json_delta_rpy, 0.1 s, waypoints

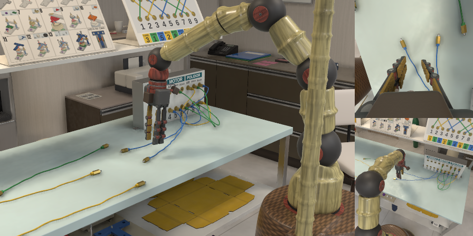R 596 126 890, 2 11 -99, 99 -16 1, 44. Base. Camera -499 1280 1467, 62 -73 -30, -76 -65 0

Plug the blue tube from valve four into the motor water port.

{"arm": {"position": {"x": -11.2, "y": 22.5, "z": -4.2}, "rotation": {"roll": 0.1, "pitch": 0.1, "yaw": 6.0}}, "base": {"forward": 0.2, "left": -0.7, "turn_left": 0.0}}
